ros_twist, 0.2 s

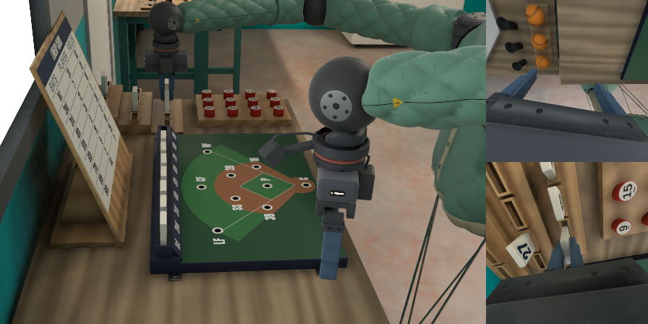R 850 -285 899, 0 0 -100, -97 -24 0, 11. L 419 592 1062, 0 0 -100, 0 -100 0, 110. Base. Camera 457 1313 1538, 10 -89 -45, -99 -13 4

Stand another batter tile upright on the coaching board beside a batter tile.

right_twist: {linear: {x: -0.034, y: 0.156, z: 0.080}, angular: {x: 0.00, y: 0.00, z: 0.00}}
right_gripper: {position: 0.000}
left_twist: {linear: {x: 0.000, y: 0.000, z: 0.000}, angular: {x: 0.00, y: 0.00, z: 0.00}}
left_gripper: {position: 0.110}
cmd_vel: {linear: {x: 0.000, y: 0.000}, angular: {z: 0.00}}
